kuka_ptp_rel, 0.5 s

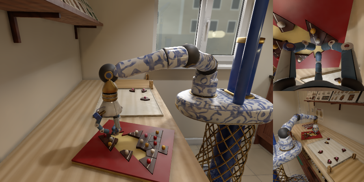R joints -54 73 -60 58 60 76 61, 588 315 50, -1 3 -100, 55 -83 -3, 19, tips 0 -17 132, 15 8 132, -15 9 132. Torso joints 581. Base. Camera 525 908 435, -6 -95 -32, -100 6 2

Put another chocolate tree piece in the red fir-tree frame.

PTP_REL {A1 -0.69, A2 -8.50, A3 -2.60, A4 24.79, A5 -0.36, A6 -6.25, A7 -17.70}
GRIP(20.0)
SET_index({index_x 1.2, index_y 1.2, index_z 0.6})
